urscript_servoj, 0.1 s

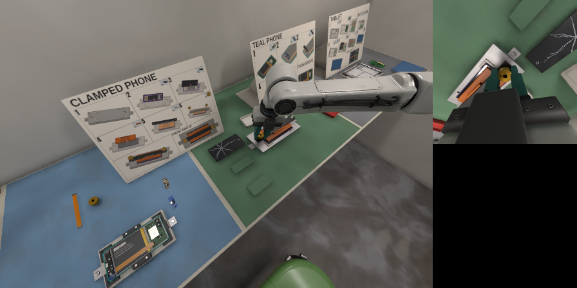R joints 83 83 -108 128 73 -80 -96, 701 -194 60, 0 0 -100, 60 80 0, 25. Torso joints 408. Base. Head -35 55. Camera 501 154 517, 47 -33 -82, -57 -82 0
servoj([1.4569, 1.4535, -1.8897, 2.2316, 1.2784, -1.3960, -1.6834])
rq_move(187)
set_torso([0.408])
set_base([0.000, 0.000, 0.0000])
set_head([-0.6109, 0.9610])

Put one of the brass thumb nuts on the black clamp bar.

servoj([1.4697, 1.3987, -1.8590, 2.2283, 1.2570, -1.4539, -1.2034])
rq_move(254)
set_base([0.000, 0.000, -0.0002])
